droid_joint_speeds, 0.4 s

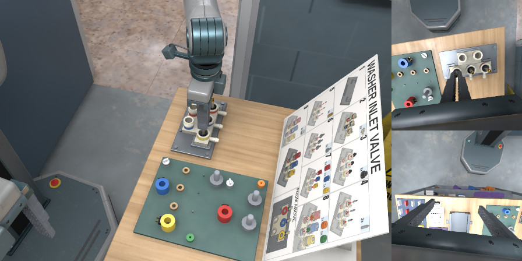R joints 101 56 -81 124 -74 101 -110, 475 -277 238, 0 0 -100, 0 100 0, 128. L joints 79 42 -79 108 -97 95 -110, 582 215 77, 0 0 -100, -10 99 0, 7. Torso joints 712. Camera 777 -346 776, -23 59 -78, 93 36 0

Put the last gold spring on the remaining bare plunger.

[0.00, 0.00, 0.00, 0.00, 0.00, 0.00, 0.00, 0.00, -0.03, 0.00, -0.01, -0.01, -0.03, -0.03, -0.01, 0.95, 0.000]
